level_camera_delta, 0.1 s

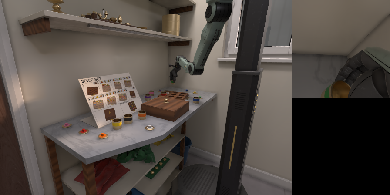R 291 279 1682, 0 100 1, -16 -1 99, 44, tips 20 24 148, 31 87 150, 8 87 150, -13 50 69. Base. Camera 402, 0 27 96, 100 0 0

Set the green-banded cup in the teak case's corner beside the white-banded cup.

R473493448499496500485t501510498i499494499m500494499r500501499 B500500500
